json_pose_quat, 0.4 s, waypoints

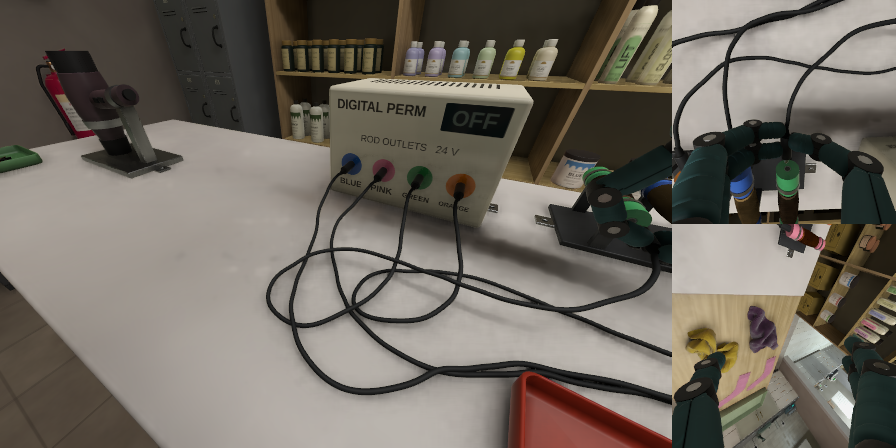R 452 -339 280, 70 -15 -70, 67 49 56, 126, tips 0 -75 146, 12 74 147, -12 74 147. L 481 -34 50, 7 4 -100, -16 99 2, 3, tips 0 13 129, 12 -7 130, -12 -8 131. Base. Head 43 35. Camera 172 60 194, 60 56 -58, 68 -73 0
{"right": {"position": [0.452, -0.339, 0.280], "rotation": [0.367, 0.487, 0.782, 0.131], "gripper": 0.126, "thumb": [0.000, -0.075, 0.146], "index": [0.012, 0.074, 0.147], "middle": [-0.012, 0.074, 0.147]}, "left": {"position": [0.481, -0.034, 0.050], "rotation": [0.037, -0.080, 0.996, 0.015], "gripper": 0.003, "thumb": [0.000, 0.013, 0.129], "index": [0.012, -0.007, 0.130], "middle": [-0.012, -0.008, 0.131]}, "base": [0.000, 0.000, 0.000], "head": [0.750, 0.619]}

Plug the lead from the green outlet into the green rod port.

{"left": {"position": [0.494, -0.030, 0.050], "rotation": [0.040, -0.075, 0.996, 0.017], "gripper": 0.000, "thumb": [0.000, -0.002, 0.119], "index": [0.012, 0.005, 0.123], "middle": [-0.012, 0.005, 0.123]}}
